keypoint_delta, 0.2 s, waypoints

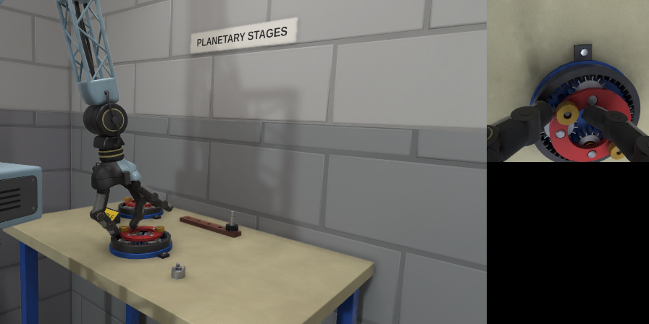R -302 283 922, 13 98 13, 68 -18 71, 32, tips 0 -28 176, 30 125 157, 0 27 178, -30 125 157. Base. Camera 348, 1 11 99, 100 -5 0

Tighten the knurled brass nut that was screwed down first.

R500500500503499503497501497t500503500i500499500m500497500r500500500
